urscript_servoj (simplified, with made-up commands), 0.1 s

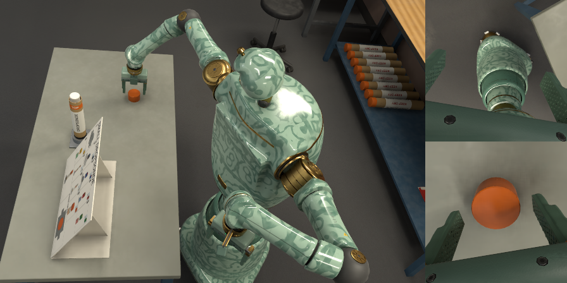R joints 64 103 -104 86 118 -51 -73, 210 -662 47, 1 0 -100, -88 47 -1, 80. L joints 136 70 -110 133 -108 114 -135, 344 287 327, 0 0 -100, 36 -93 0, 110. Torso joints 317. Base. Camera 785 649 1409, -42 -50 -76, -85 50 15
right: servoj([1.1229, 1.8010, -1.8118, 1.5036, 2.0666, -0.8948, -1.2675])
right: rq_move(70)
left: servoj([2.3706, 1.2159, -1.9259, 2.3165, -1.8822, 1.9862, -2.3556])
left: rq_move(0)
set_torso([0.317])
set_base([0.000, 0.000, 0.0000])

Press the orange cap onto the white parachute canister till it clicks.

right: servoj([1.1090, 1.7479, -1.8602, 1.4603, 2.0774, -0.8230, -1.3011])
set_base([0.000, 0.000, 0.0005])
